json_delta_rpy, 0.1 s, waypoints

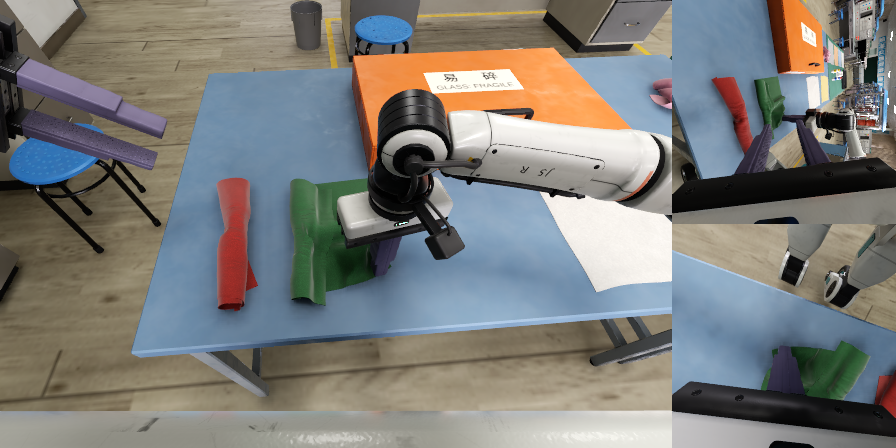R 373 -69 14, 0 0 -100, -26 97 0, 0. L 427 217 217, 8 -82 -57, 5 -57 82, 45. Base. Head 0 55. Camera 142 0 459, 57 0 -82, 0 -100 0

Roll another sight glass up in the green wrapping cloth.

{"right": {"position": {"x": -10.0, "y": -4.0, "z": -2.0}, "rotation": {"roll": 0.0, "pitch": 0.0, "yaw": -5.5}}, "left": {"position": {"x": -0.4, "y": -0.8, "z": -0.1}}}
